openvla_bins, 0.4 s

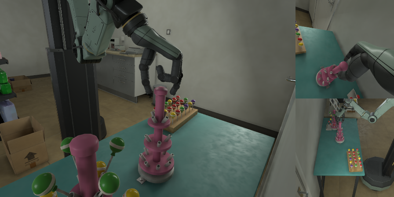R 37 -28 472, -3 94 34, 100 4 -3, 30, tips 20 22 148, 19 90 150, 8 52 89, -14 49 80. Base. Camera 418, 3 -94 -35

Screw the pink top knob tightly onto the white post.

128 128 128 128 128 128 65 128 128 128 128 128 128 128 128 128 128 128 128 128 128 128
